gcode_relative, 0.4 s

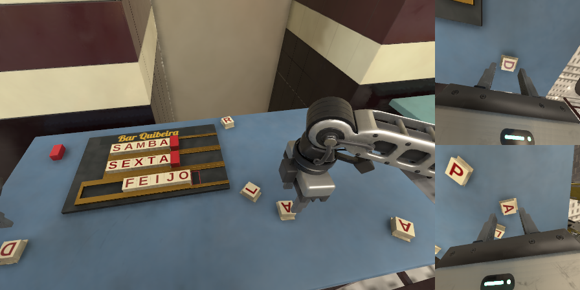R 353 -167 66, 0 -1 -100, -100 -5 0, 48. L 263 425 67, 0 0 -100, -99 -12 0, 48. Base. Head 0 46. Camera 121 0 468, 70 0 -72, 0 -100 0

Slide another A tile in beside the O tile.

T2 G91 G1 X-1.2 Y2.6 Z0.0 A-0.1 B0.1 C1.1 S47.8
